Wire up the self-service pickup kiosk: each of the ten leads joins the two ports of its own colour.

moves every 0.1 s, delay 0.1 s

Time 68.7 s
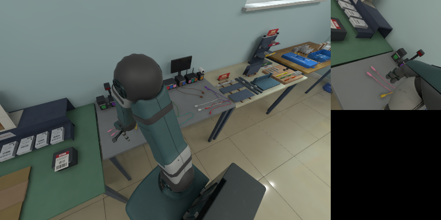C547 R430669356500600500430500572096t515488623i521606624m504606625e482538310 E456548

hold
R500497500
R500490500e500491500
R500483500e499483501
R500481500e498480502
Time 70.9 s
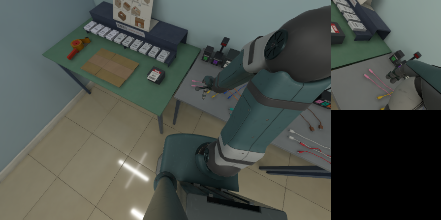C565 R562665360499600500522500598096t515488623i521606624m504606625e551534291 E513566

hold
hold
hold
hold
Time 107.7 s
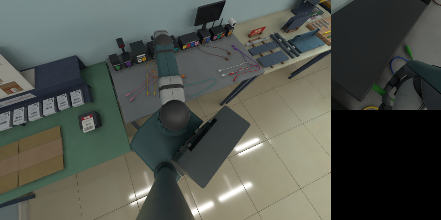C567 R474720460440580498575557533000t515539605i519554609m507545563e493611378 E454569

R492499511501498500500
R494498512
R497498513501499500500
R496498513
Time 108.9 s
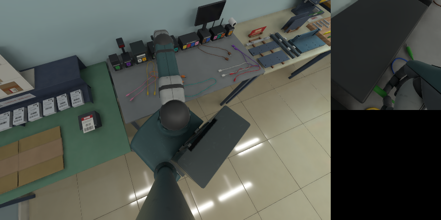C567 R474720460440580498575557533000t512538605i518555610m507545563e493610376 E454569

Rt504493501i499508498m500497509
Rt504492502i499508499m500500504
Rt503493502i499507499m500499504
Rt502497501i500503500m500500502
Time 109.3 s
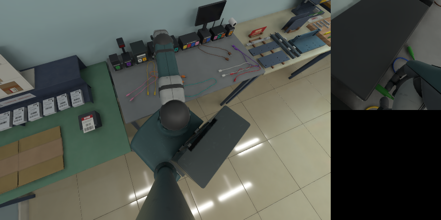C567 R474720460440580498575557534007t516531606i518563608m507543570e493610376 E454569

R501500500t501500500m500501504
R501500500
Ri500499500
R500499500
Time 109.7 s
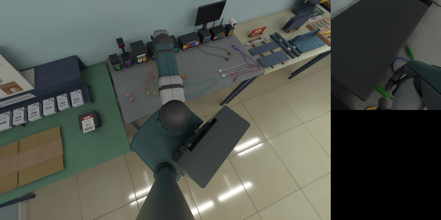C567 R474720460441580498575557534009t518530606i518565608m507544574e493610376 E454569

R502497500
R504494500
R506492499500501500500
R507491499
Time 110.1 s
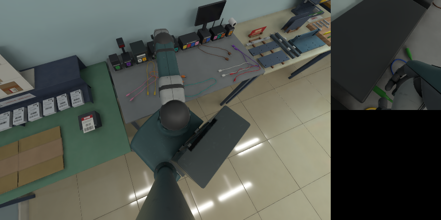C567 R475718460441580498575557534009t518530606i518564608m507544574e494609376 E454569

R509487498500502500500
R511484497
R510483496500502500500
R509485495
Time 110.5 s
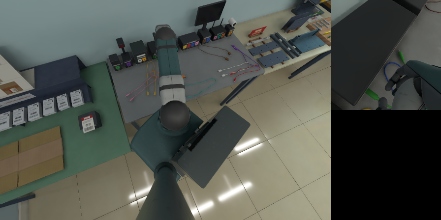C567 R478714459440580499576557532009t518530606i518564608m507544574e495603376 E454569

R508488495500501500500
R507489496500501500500
R505493498
hold
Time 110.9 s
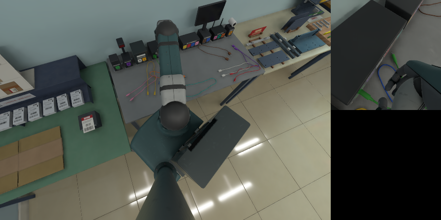C567 R482708457440580501577557531009t518530606i518564608m507544574e497596375 E454569

R500500500
hold
R498499498500499500500t500498500i500502500
R492497487501495499500
R486494475502489499500
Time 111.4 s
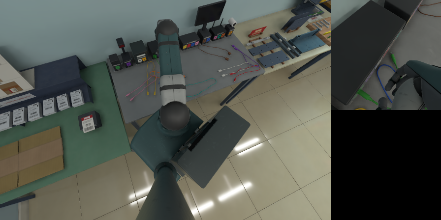C567 R482708457441580500577557531009t518530606i518564608m507544574e497595375 E454569

R481491465504485498500
R478490461504483498500
R475490457504481497500
R473491453505478497500
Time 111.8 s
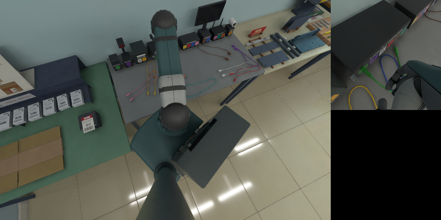C567 R475704444443582493571553547012t518528606i518566608m507544574e493582371 E454569

R471492451506477497500
R471494450506477496500
R471496450505476496500
R472498452505477496500
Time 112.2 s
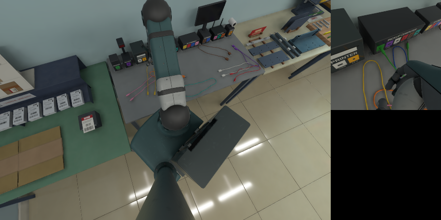C567 R464701424451586484554545571012t518528606i518566608m507544574e487570364 E454569

R480499468503485498500
R488500484501492499500
R490500486501493499500
R486500478503489498500
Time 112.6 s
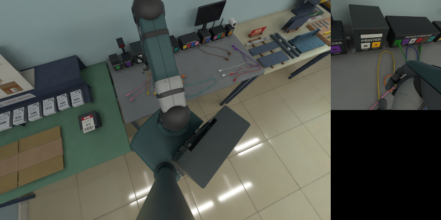C567 R457701410459588478537539584012t518528606i518566608m507544574e482565360 E454569

R479499466505482497500
R473500457506477497500
R471500453506475497500
R472500453506475497500
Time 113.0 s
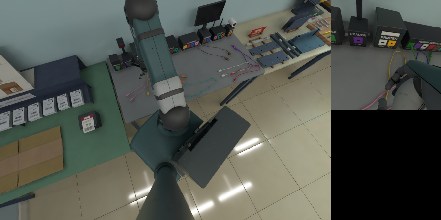C567 R450701398468591475518532593012t518528606i518566608m507544574e477562355 E454569

R473500454507475497500
R473500456507476497500
R475500460506478498500
R477500463505480498500
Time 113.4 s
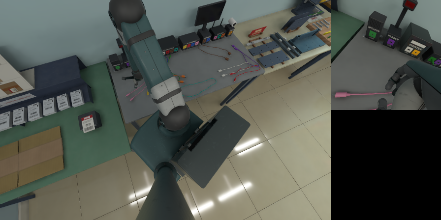C567 R440701379481595475485522596012t518528606i518566608m507544574e468559349 E454569

R479500467505481498500
R482500471504483498500
R488500482503490499500
hold
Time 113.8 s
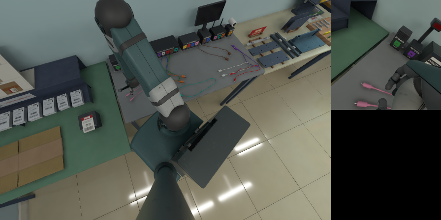C567 R433701368490597478462517591012t518528606i518566608m507544574e461559343 E454569

hold
hold
hold
hold
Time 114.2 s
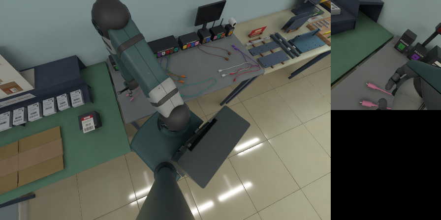C567 R431701365492597479457515589012t518528606i518566608m507544574e459559342 E454569

B499500496
B497500488
B494500478
B491500468
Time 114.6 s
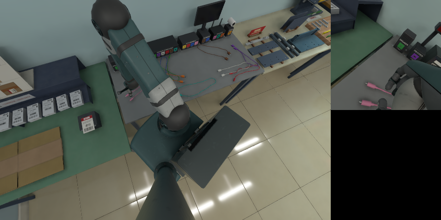C567 R431701365492597479457515589012t518528606i518566608m507544574e460559342 E454569

R501499500 B489500460
B488501452
B486501445
B483501438
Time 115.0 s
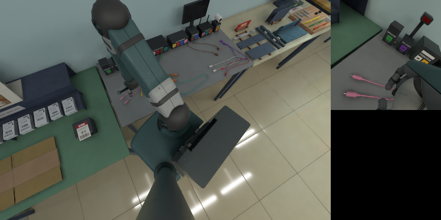C567 R431701365492597479457515589012t518528606i518566608m507544574e460559342 E454569

R501500500 B481501432
B480501426
B479502422
B478502418
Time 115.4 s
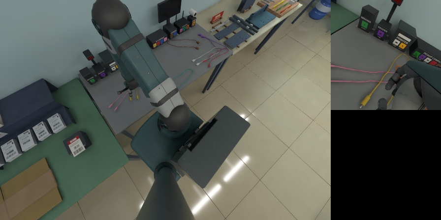C567 R431701365492597479457515589012t518528606i518566608m507544574e460559342 E454569

B477502415
B477502414
R500500501 B477502414
R500500501 B477502413
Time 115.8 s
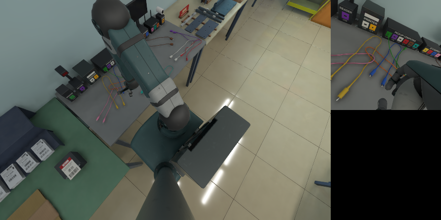C567 R431701365492597479457515589012t518528606i518566608m507544574e459559342 E454569

B477502414
B478502417
B478502420
B479502424
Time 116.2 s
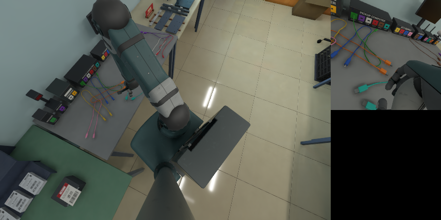C567 R431701365492597479457515589012t518528606i518566608m507544574e460559342 E454569

B481502430
R500500500 B483502435
B484501442
B486501449
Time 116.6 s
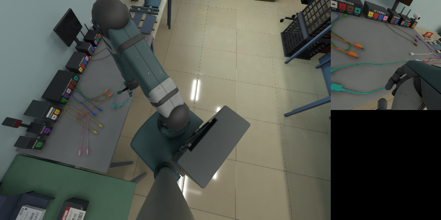C567 R431701365492597479457515589012t518528606i518566608m507544574e459559342 E454569

B488501456
R500500500 B491501464
R499500500 B493501473
B495501482
